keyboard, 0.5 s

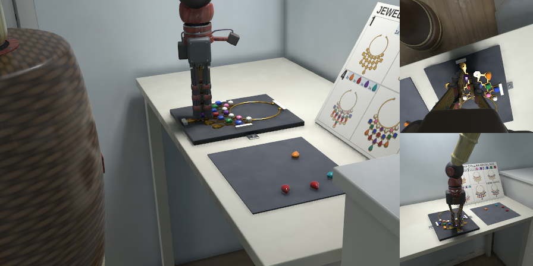R -19 425 1141, 0 100 0, -4 0 100, 12. Camera 1246, -2 39 92, 100 6 0

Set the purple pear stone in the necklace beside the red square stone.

> f6 x12
